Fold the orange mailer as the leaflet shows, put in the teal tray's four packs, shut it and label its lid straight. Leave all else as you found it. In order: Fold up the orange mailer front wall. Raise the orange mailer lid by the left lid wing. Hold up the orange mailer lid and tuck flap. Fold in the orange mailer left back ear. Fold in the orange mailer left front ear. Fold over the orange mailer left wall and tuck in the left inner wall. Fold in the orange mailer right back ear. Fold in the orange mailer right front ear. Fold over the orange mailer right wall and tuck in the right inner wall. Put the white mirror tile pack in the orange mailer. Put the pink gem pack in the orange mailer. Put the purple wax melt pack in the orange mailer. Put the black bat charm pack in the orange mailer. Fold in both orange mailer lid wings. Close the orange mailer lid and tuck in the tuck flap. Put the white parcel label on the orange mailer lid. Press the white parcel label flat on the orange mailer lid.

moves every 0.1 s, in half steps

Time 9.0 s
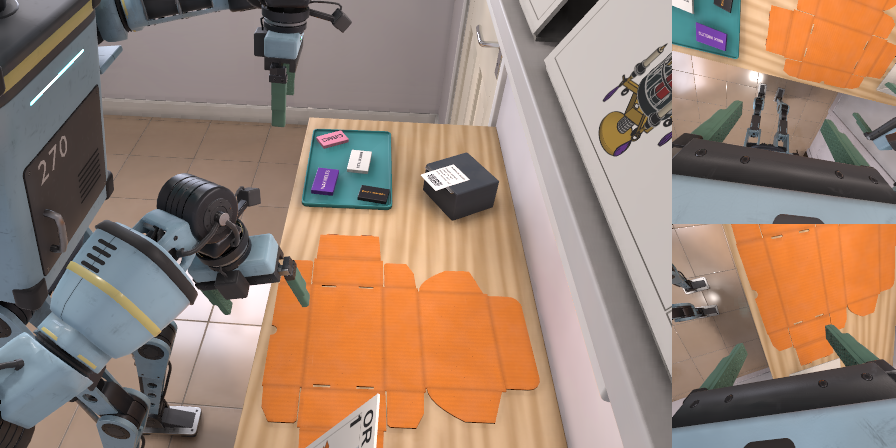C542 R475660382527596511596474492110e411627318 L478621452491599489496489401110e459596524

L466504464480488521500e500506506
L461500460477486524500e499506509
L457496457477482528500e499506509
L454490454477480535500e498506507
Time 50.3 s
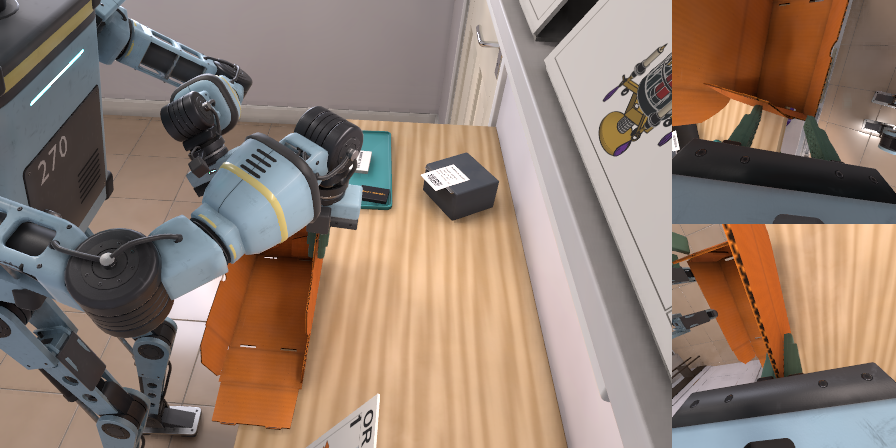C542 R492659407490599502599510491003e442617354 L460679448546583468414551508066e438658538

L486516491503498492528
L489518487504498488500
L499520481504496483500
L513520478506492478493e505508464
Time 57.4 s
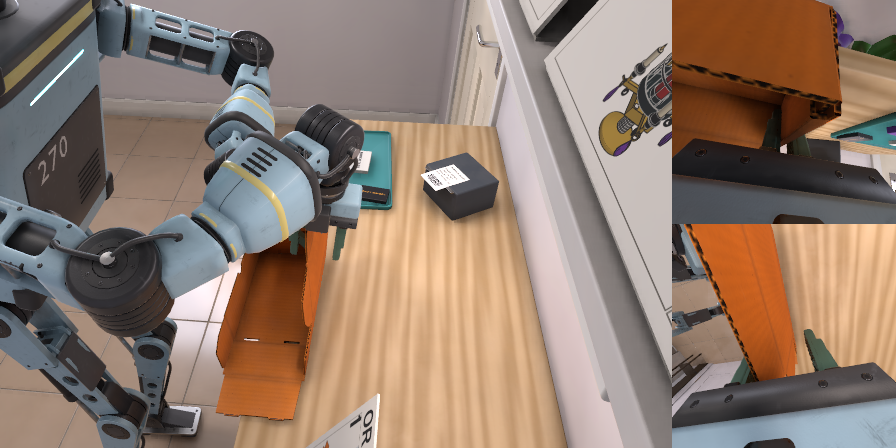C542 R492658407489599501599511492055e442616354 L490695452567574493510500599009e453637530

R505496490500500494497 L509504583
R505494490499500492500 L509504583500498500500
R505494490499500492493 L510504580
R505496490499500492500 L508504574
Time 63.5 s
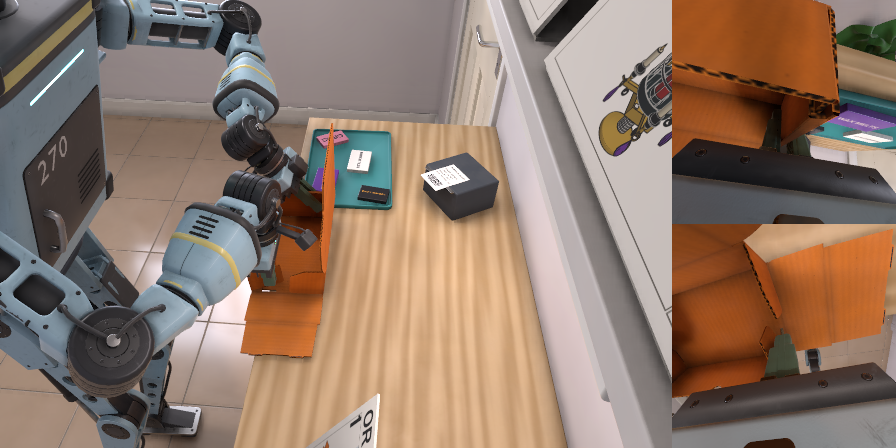C542 R470695426503600506492506401000e431647354 L493695479566575495508500600009e444631554

R479502551493500509500
R472504539493500505500e515498537
R472504528494500502500
R490492508
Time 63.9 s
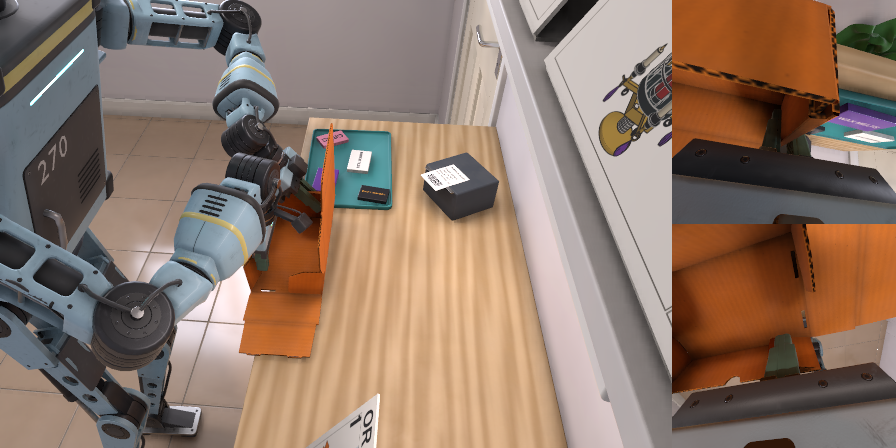C542 R465695435498600501492501400000e435647363 L493695479566575494508500600009e444631554

R514478486504500499500
R529452469507500497500
R528424461507500495500
R502430444507500491500
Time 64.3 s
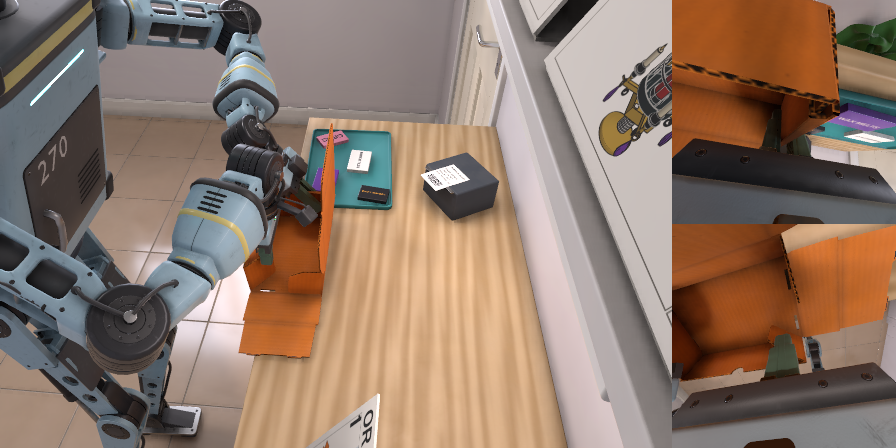C542 R469685429501600505492505400000e435643358 L493695479566575494508500600009e444631554

R465466421509498486500
R444506406511498479500
R441528405513498473500
R456528431511498479500
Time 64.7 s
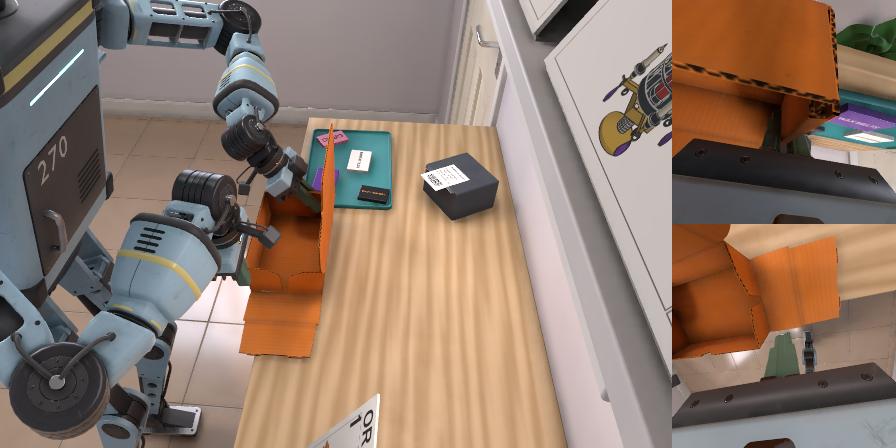C542 R459684411516598514495515401000e419644334 L493695479566575494508500600009e444631554

R482512471505498490500
hold
hold
R500502500
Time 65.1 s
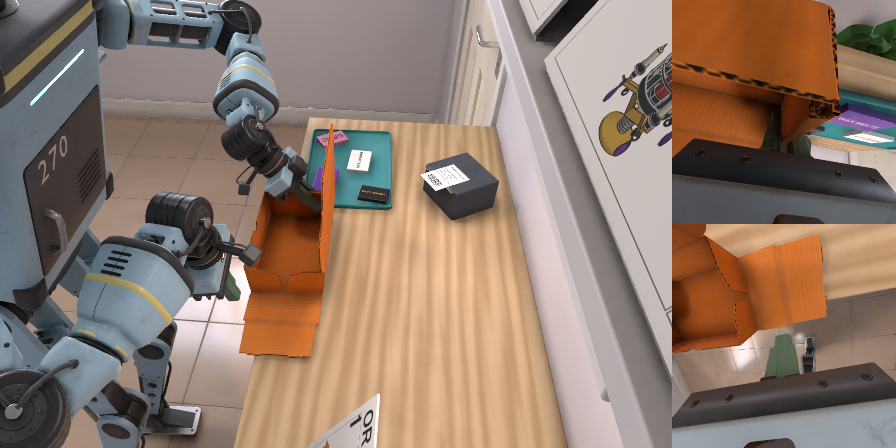C542 R457685407521597516496517402000e414645328 L493695479566575494508500600009e444631554

hold
R498508494503500497500
R492536473514496480500
R482560449523490461500
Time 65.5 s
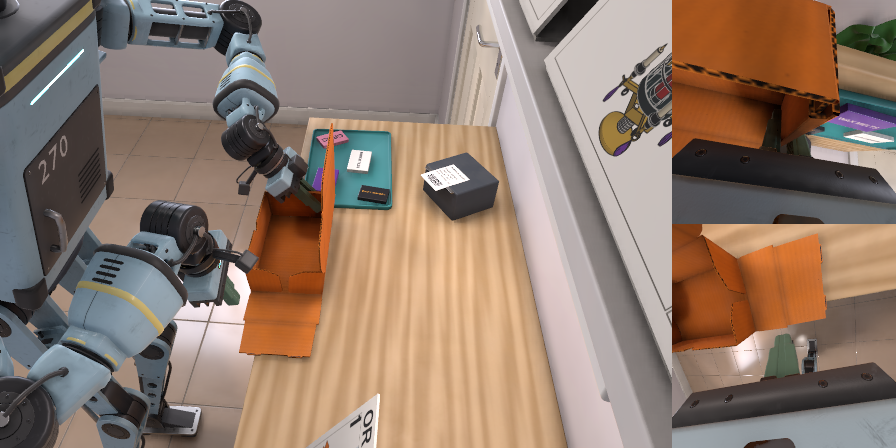C542 R456689405526594520498521402000e407645324 L493695479566575494508501600009e444631554

R478564444525488449500
R483558451523488444500
R488544470515488445500
R495526487506492448500
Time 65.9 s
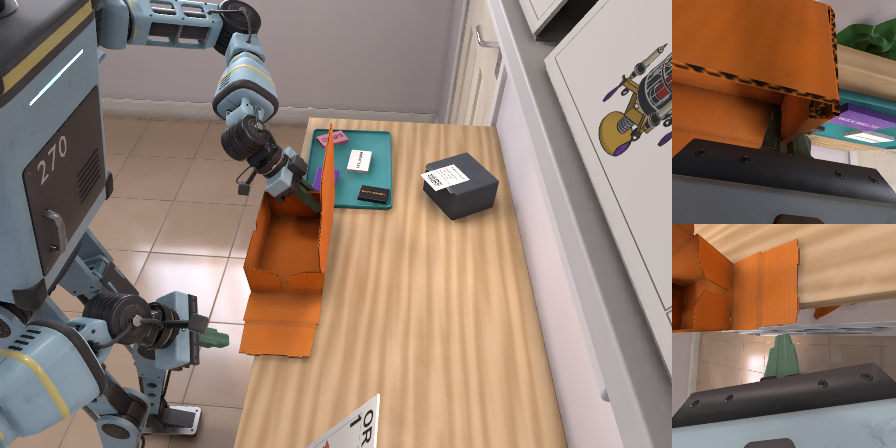C542 R453701394557573537518533407000e379644311 L493695479566575494508500600009e444631554

R499516496503494452500
R500512500501494454500
R500510500500496457500
R501508502498496458500
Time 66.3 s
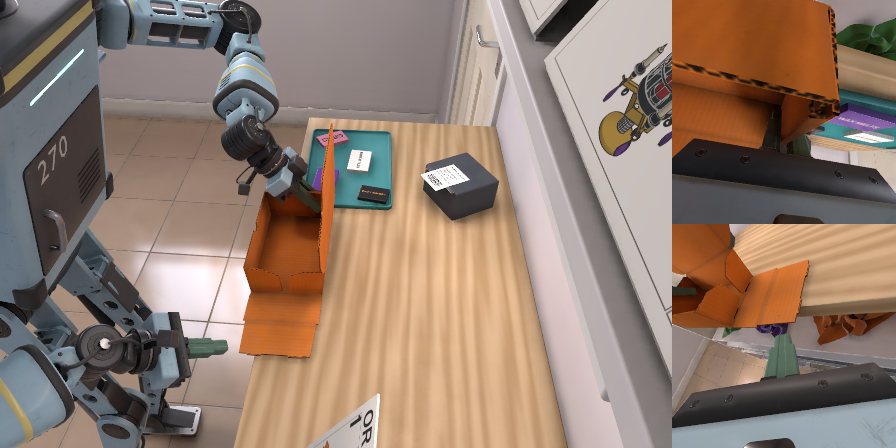C542 R453704394577549541532526409000e366651314 L493695479566575494508500600009e444631554

R499508503500496461500
R498508501500496466500e425554549
R501504502500498468500e416562570
R500506500499498477500
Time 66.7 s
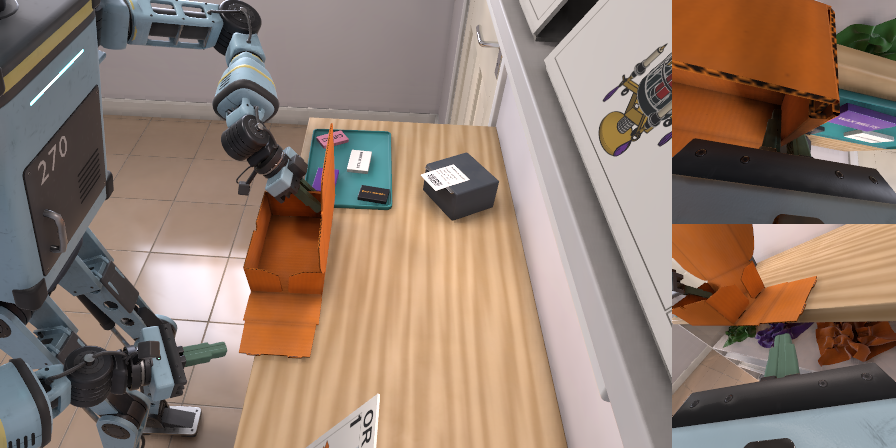C542 R453705394586527543540517410000e349663325 L493695479566575494508500600009e444631554

R497508497496500491500
hold
hold
hold
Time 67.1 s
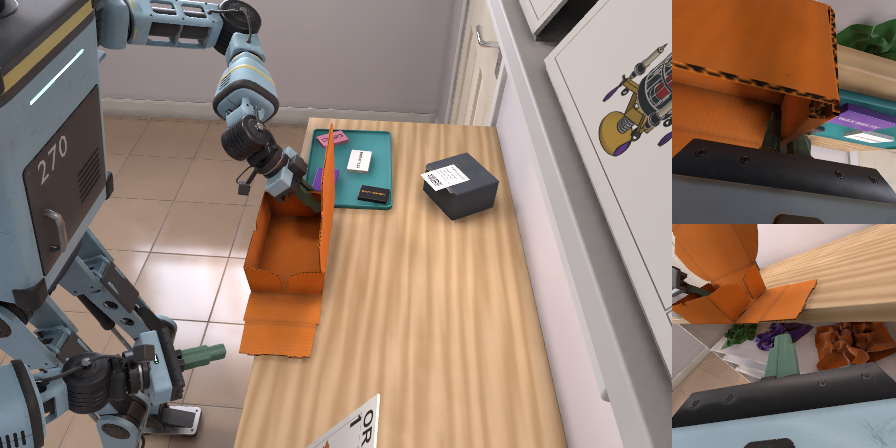C542 R452706394587524543541514410000e344666329 L493695479566575494508500600009e444631554

hold
R504504500496512491500
R508512499493526483500e441556601
R517516500493530483500e462552594
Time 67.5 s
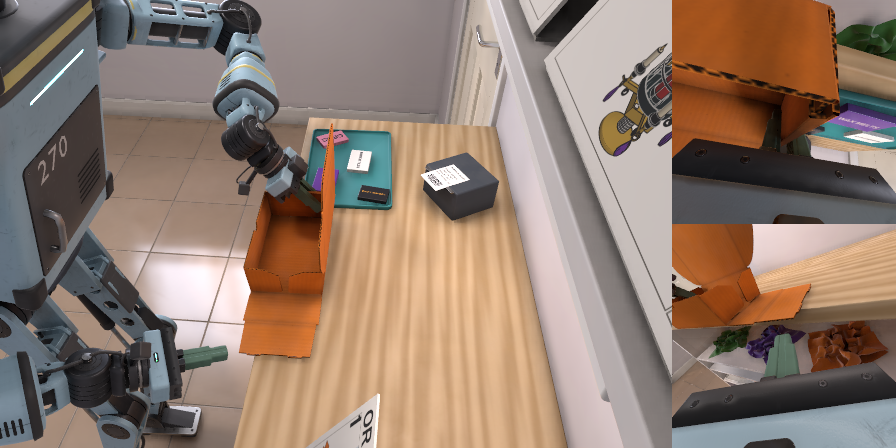C542 R453707394592520534533509406000e338672340 L493695479566575494508500600009e444631554

R538508498494524485500e506540560
R550496496496516491500e526528535
R544478498500506500500e538510494
R535462501502498506500e557486443
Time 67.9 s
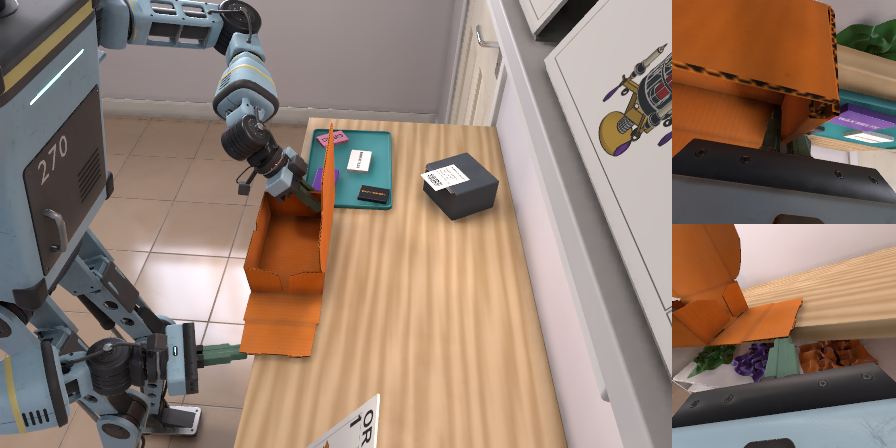C542 R462706394597514522522505402000e342678347 L493695479566575494508500600009e444631554

R526452505503492512500e576460404
R520442507504490516500e581444400
R511450513508484525500e584432407
R505460517511480534500
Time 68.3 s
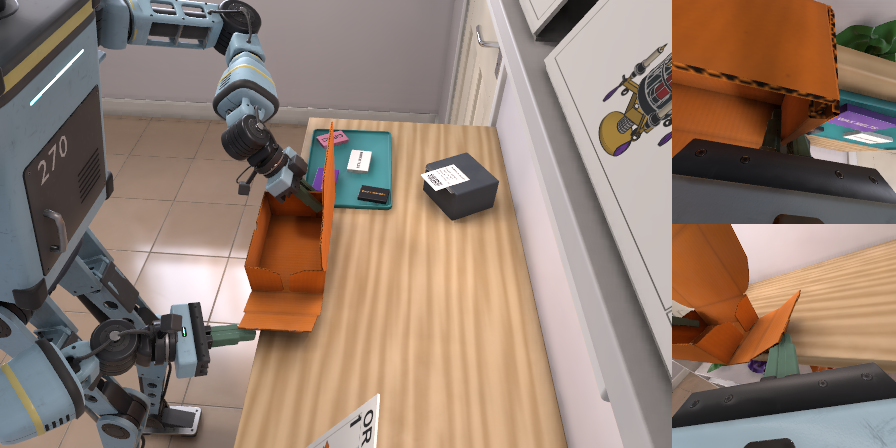C542 R466694396590528532530513405000e359667327 L493695479566575494507501600009e444631554

R501464519513480538500
R501466519513480538500
R500464522513480540500
R501462525510486541500
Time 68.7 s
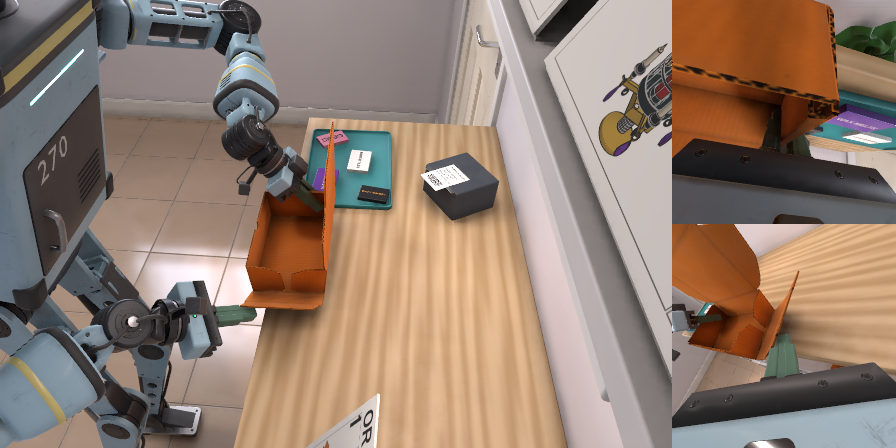C542 R466687400574549547536531412000e377650314 L493695479566575495507501600009e444631554

R502462538502498544500
R501462551496506545500
R499464558493510543500
R500470560489514539514
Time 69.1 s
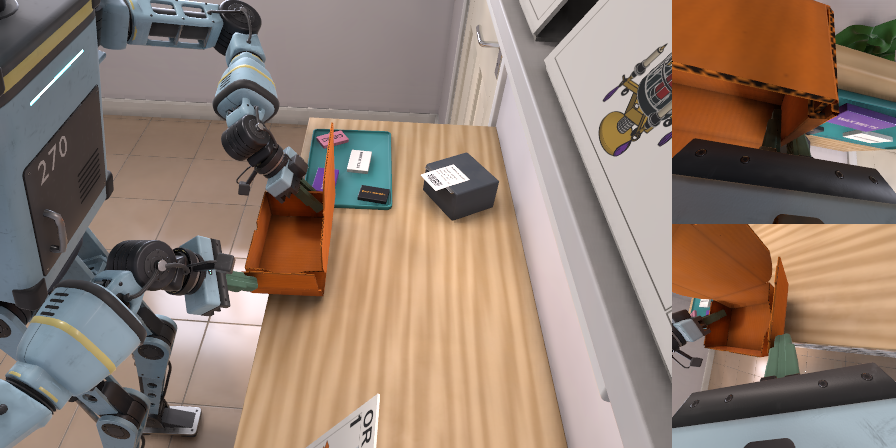C542 R466680409558569543523537410000e395646317 L493695479566575495507500600009e444631554

R505478562483514528510
R513488561481514518529
R520498552484514508500
R526510544487510501533
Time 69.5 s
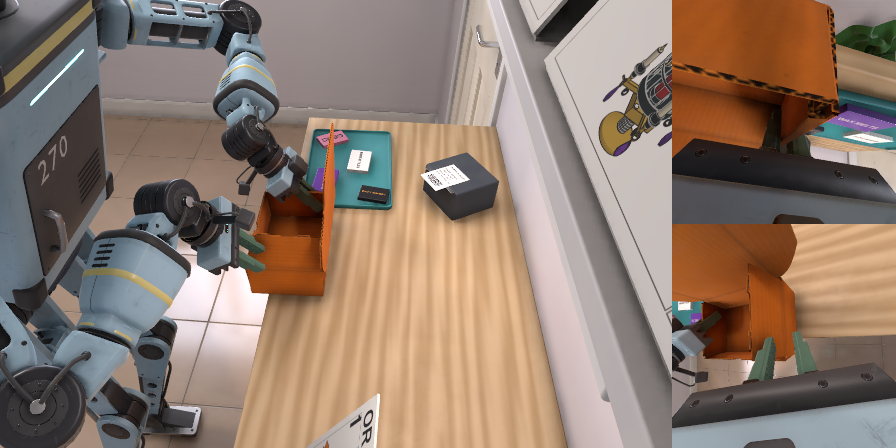C542 R468677422551582526508526404032e415650334 L493695479566575495507500600009e444631554

R535526536489508494500e535514551
R545540532490506487510e524516544
R551548521489508483500
R552552507484512487493
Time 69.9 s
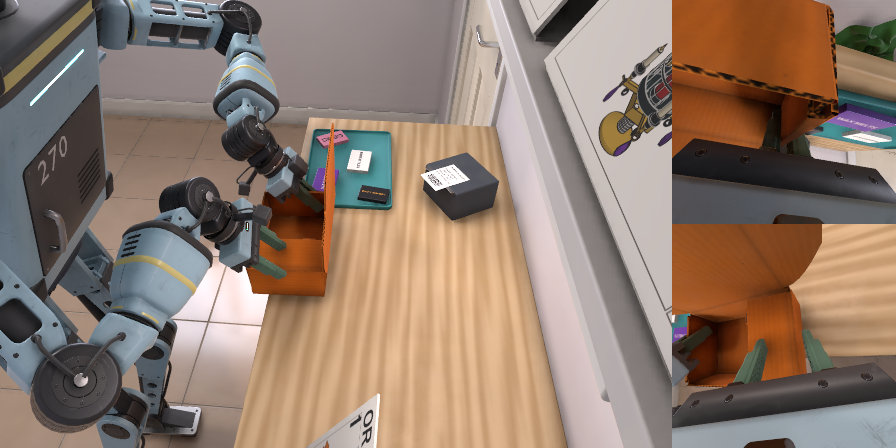C542 R477686427559579516505517402049e421654344 L493695479566575496507500600009e445631554

R552554495478516494500
R548548486477518496500
R539540478480516499500
R525526477487512501479
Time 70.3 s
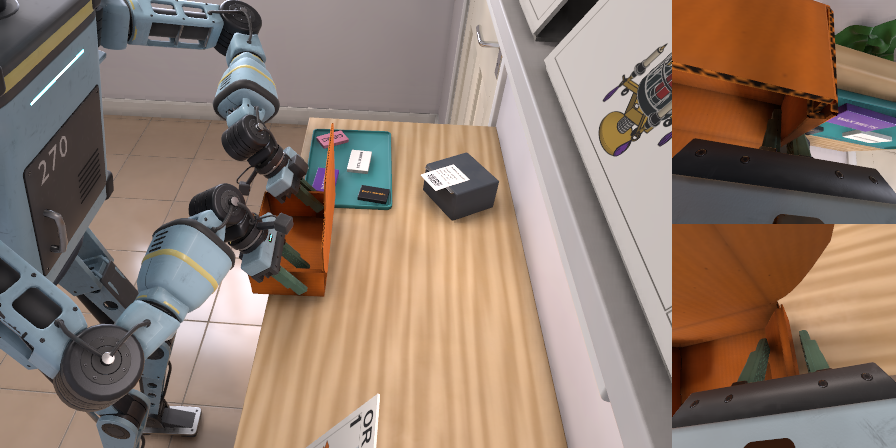C542 R486695424562579497494502400036e424657353 L493695479566575495507500600009e445631554

R512512487494506500500
hold
hold
R505504492498502501477
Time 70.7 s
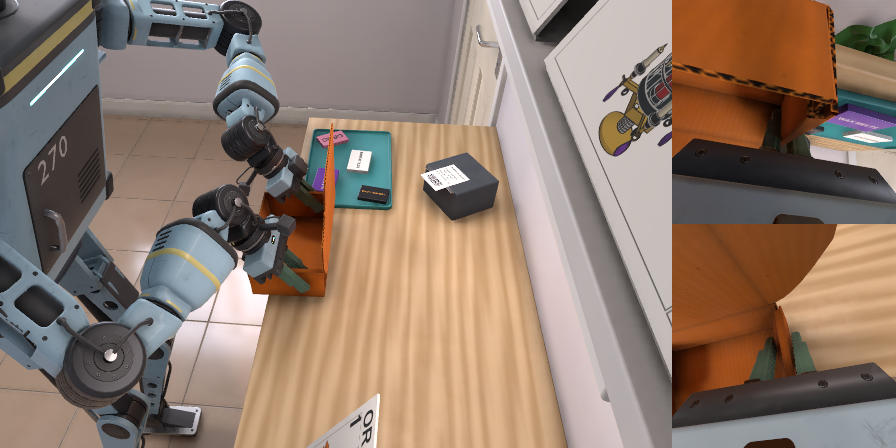C542 R487695424562579496493501400020e425657354 L493695479566575495507500600009e445631553

hold
hold
hold
hold
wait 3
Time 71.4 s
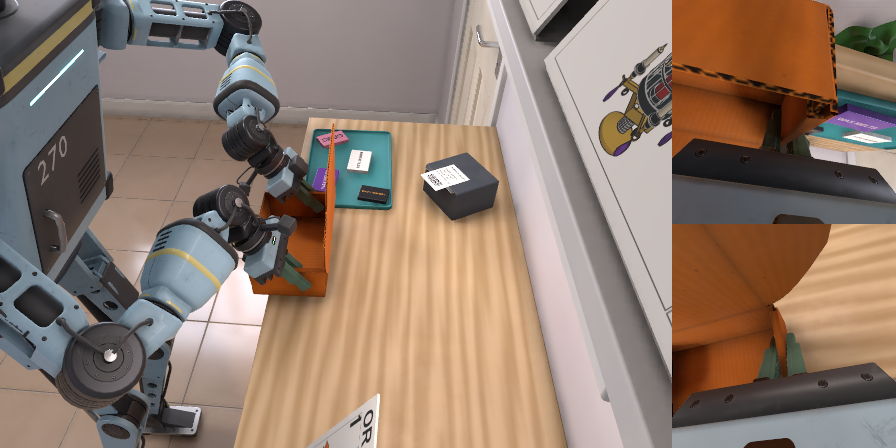C542 R487695423562579495493500400009e425656354 L493696479565576496506500600009e445631553

R501518497500502500505
R501530497
R501536497
R499534498501502504505e496506501
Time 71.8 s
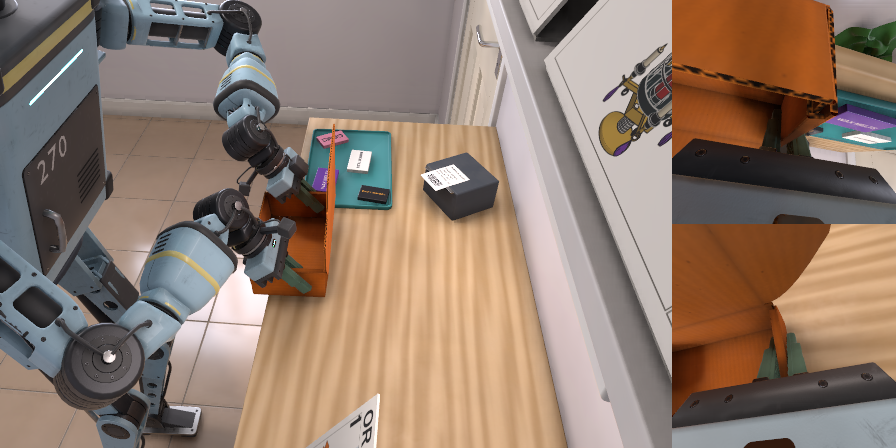C542 R487697423563578495493500400010e424657354 L493696479565576496506500600009e445631553

R499532498
R501528497
R501526497
R501526497
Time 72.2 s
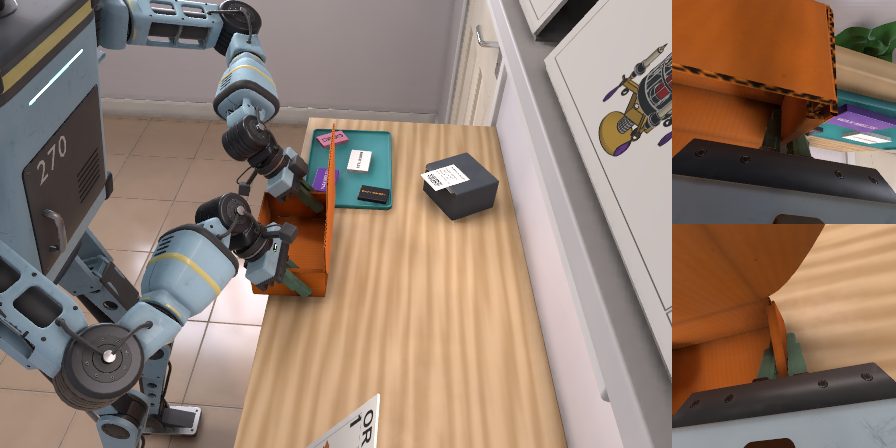C542 R487699423561579496493500400010e424657354 L493696479565576496506500600009e445631553

hold
R501524497
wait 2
R501512497499502498490 L501500497498504494515
R501504497 L499494498498504494521
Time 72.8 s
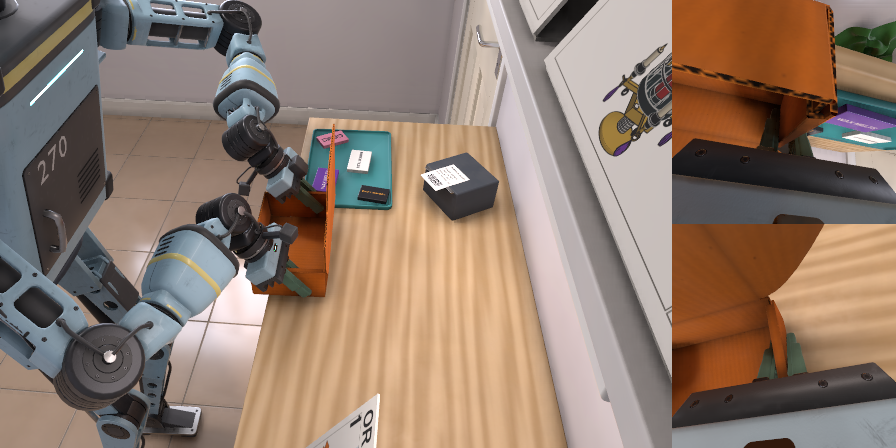C542 R487699423561579496493500400009e424657354 L493695479565576495507500600020e445631553

R501502497 L493482498
L483466500499502496504
L467438504496494500500
R500502500 L454422509491482506505
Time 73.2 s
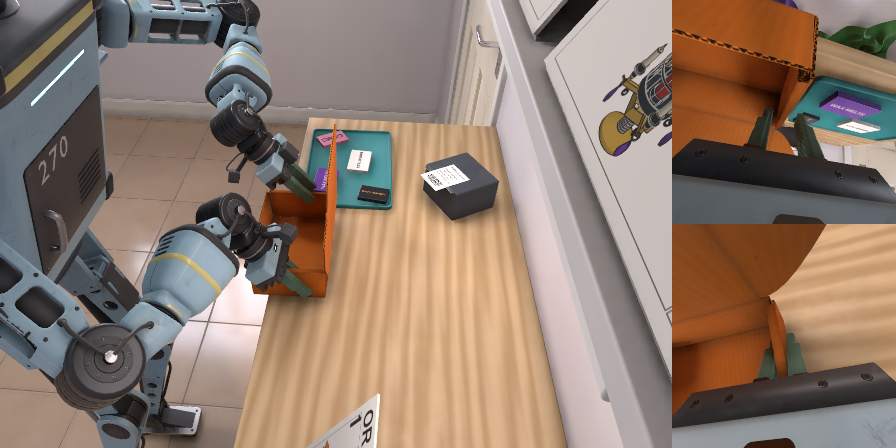C542 R487699423561579495492499400009e424658354 L488688479566575495506502600031e444628556

L458440514478458515500
R504502499 L471470520465434525506
R526502490500502500500 L478488521459424531500
R550502480502504499500 L482492520459422531505e494504507
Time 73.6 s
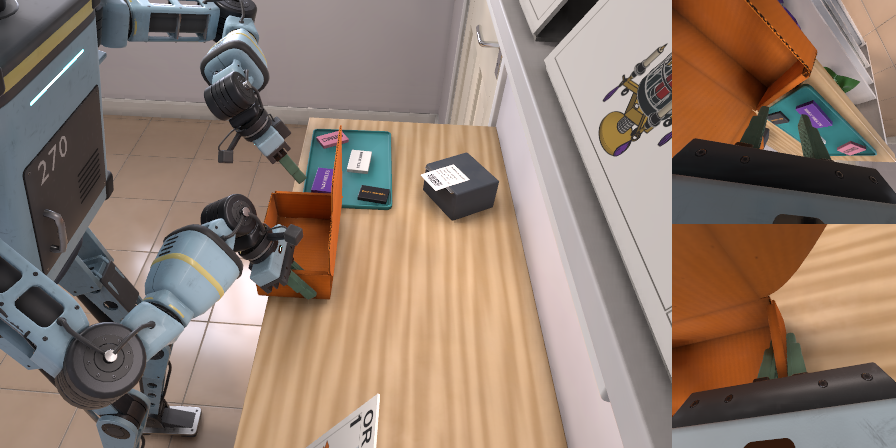C542 R491699421561579494491499400009e424657354 L481678484551586502455524586047e443628558

R561502476502504499500 L484492519458422529500
R557502476502504499514 L484492519458422529504
R534500487500502500510 L493492520461420526500
R511498496499500498522 L503494518463418521503
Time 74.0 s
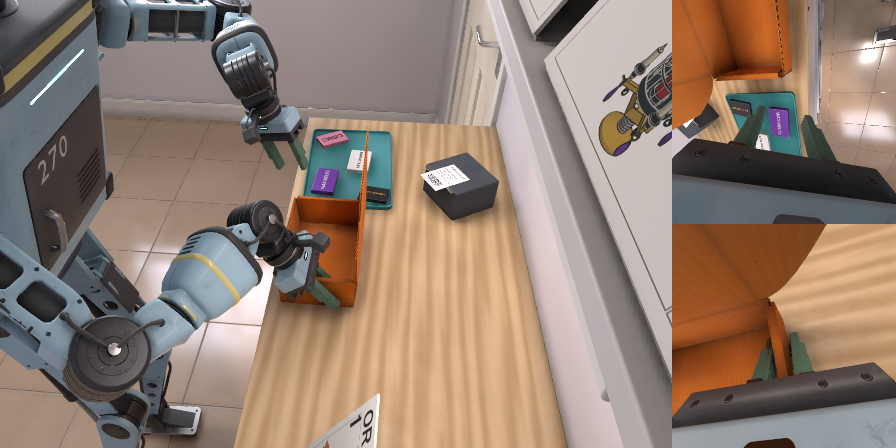C542 R501699418561579493489499401020e427655355 L478675488532595499411530535054e440629561

R498496501e503494497 L514496520465416516500
R494490500 L523496521466414513500
R486468503 L527496520468414512500e489504511
R475448501500498500500 L528496521469414514506
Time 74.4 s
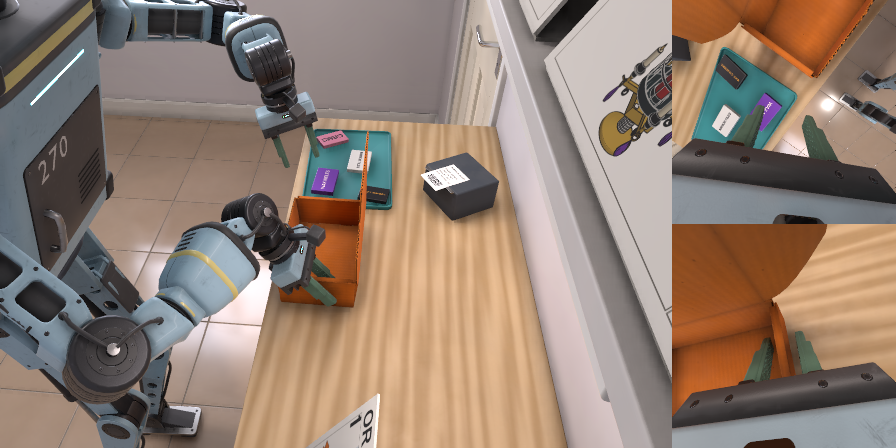C542 R498694418561579493489500401032e427653354 L483674492524597493408521466060e437631564

R469424493500482500500 L532496526469414514500
R469412482502462499500 L538498532469426514507
R479426469501444497504e475444409 L552500551479476512500e482486524
R492448462499430498500 L568502570488530507506e489476521
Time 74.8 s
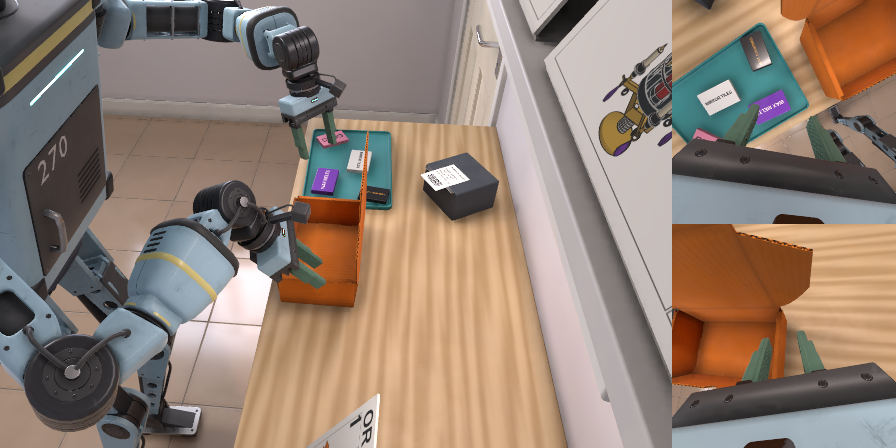C542 R493679414562578509515500401036e424645340 L491674500519597484426503432067e433630568

R497458460499426498500 L570504576493558505500e497482510
R498462462502428499500e462436425 L559508569499568503500
R498462462501432497500e469432441 L554504562499570498506
R497464460501436497500e474444456 L549512558499566498500
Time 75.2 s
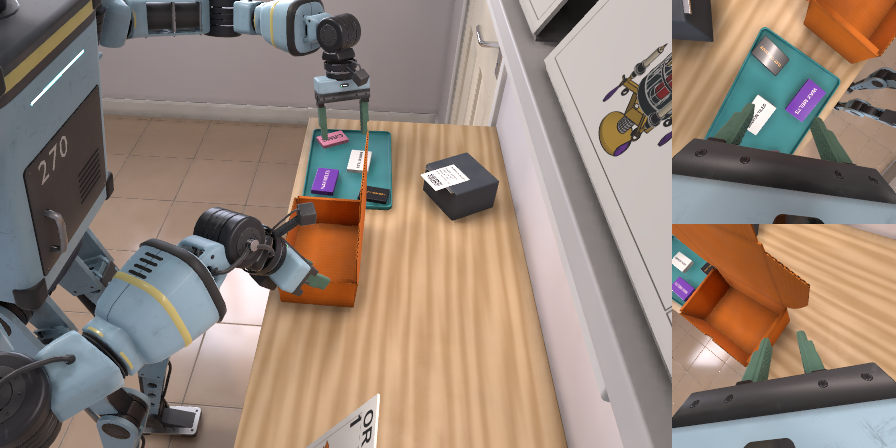C542 R492669405546578542568499427036e417631324 L507675517506596474402500479079e435628567

R497464460501440497503 L549514558502562499500
R497468460500440500500 L538524547502552499500
R497466460499438498497 L527532530500534500500
R494466462501438497500e507506508 L517542521502522499500
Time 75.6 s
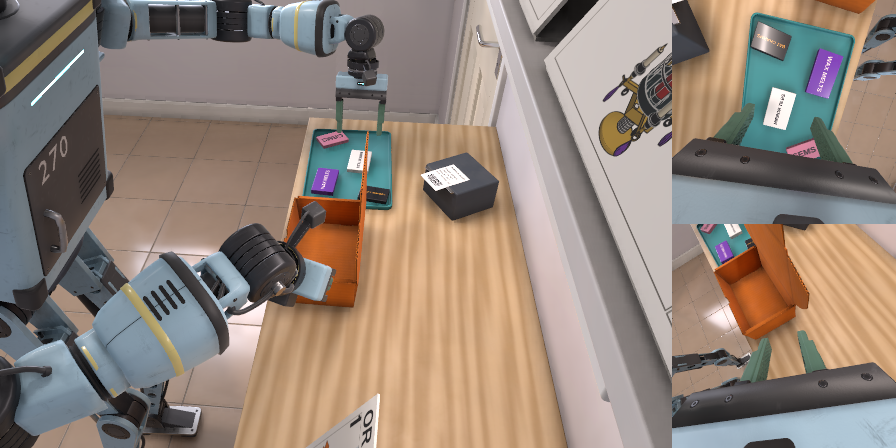C542 R491662396523577559594500465036e414625320 L514681526497596473401500512079e441628560

R493472466501446497500e514512514 L509530512502512499504
R494478472501456497500
R496486484500474500500
L500500500501500497497
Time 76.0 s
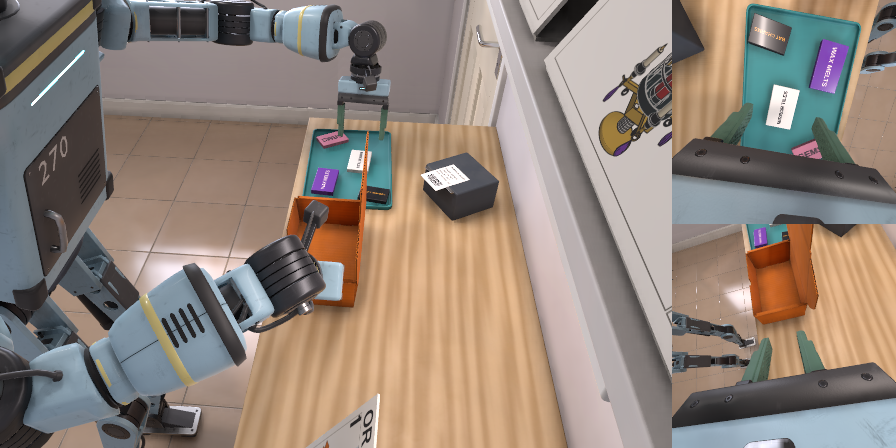C542 R490657391506576564600499491036e417626322 L515683527496597474401500516083e442629558

hold
R500502500500500500500 L498500501500500500500
hold
L500500500
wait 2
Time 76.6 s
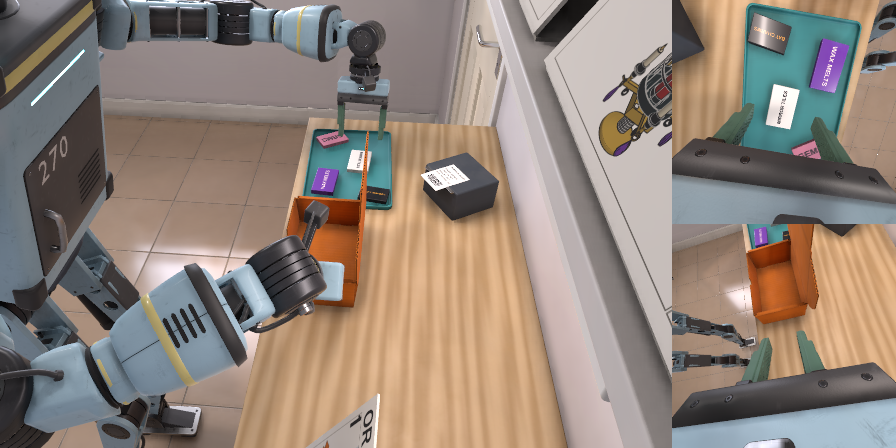C542 R490657391506576564600499491036e417626322 L515683527497597474401501516080e442629559

L501526497500500500496
L500552496
L499568496501502502495
L499564496500502500496
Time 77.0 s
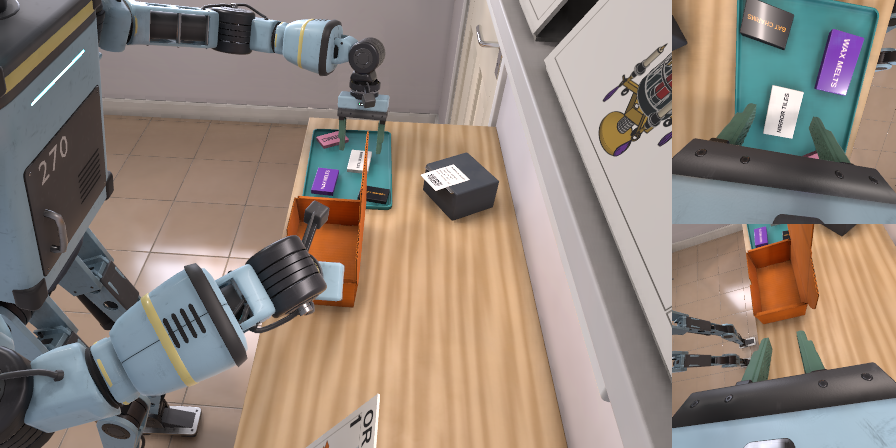C542 R490658391506576564600499491036e417626322 L515694526496597475401500517072e442633556

L499554498
L499540498
L500520500
hold
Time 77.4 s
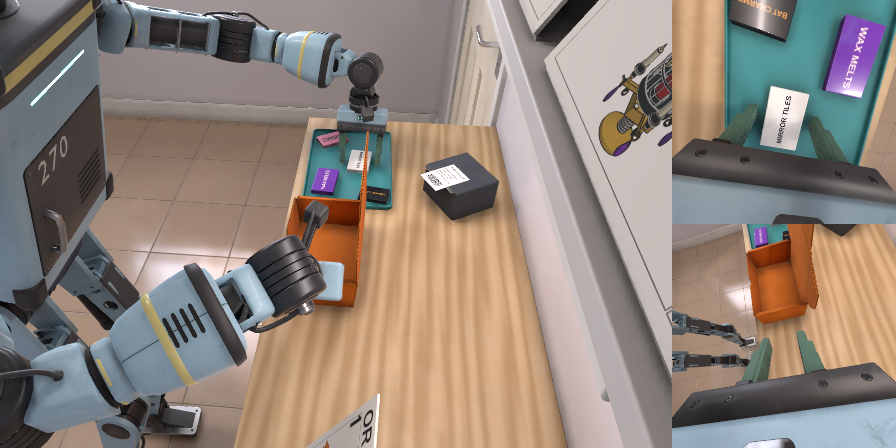C542 R490657391506576564600499491036e417626322 L514701526496597474401501517072e442636554

hold
L500504500500500500495
hold
L500504500500500500495
hold
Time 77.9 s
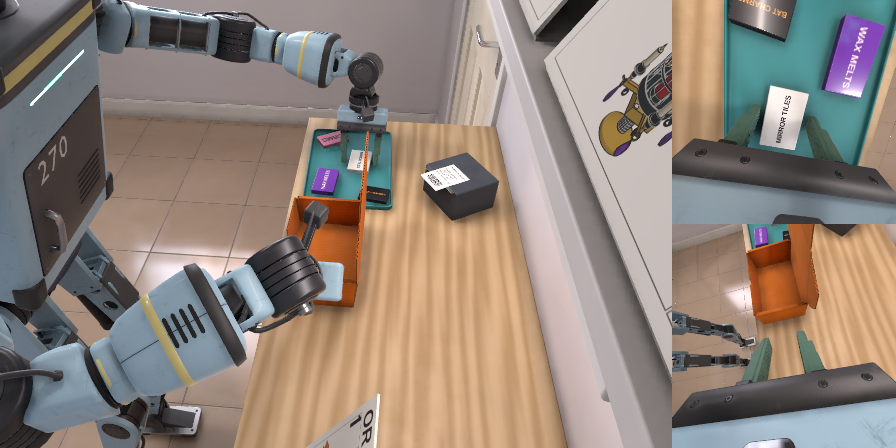C542 R490658391506576564600499491036e417626322 L514701526496597474401500517065e442636554

L500504500500500500495
hold
L500504500500500500495
hold
